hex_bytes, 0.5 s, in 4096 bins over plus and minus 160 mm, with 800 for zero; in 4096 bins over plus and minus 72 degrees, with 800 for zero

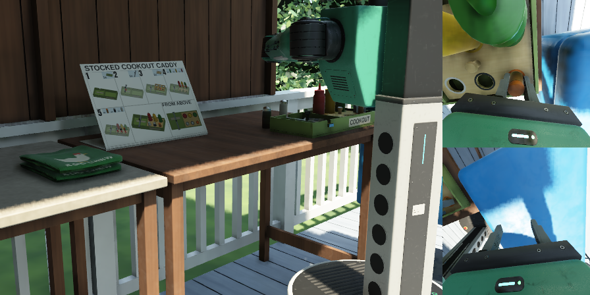R 837 113 2109, 1 100 0, 84 -1 54, 63. L 570 280 2022, 0 100 0, 91 0 42, 30. Base. Camera 1142, 0 21 98, 100 0 0

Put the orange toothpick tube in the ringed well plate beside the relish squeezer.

8008008008008008006CB8087F97ED8057FD800982800800800
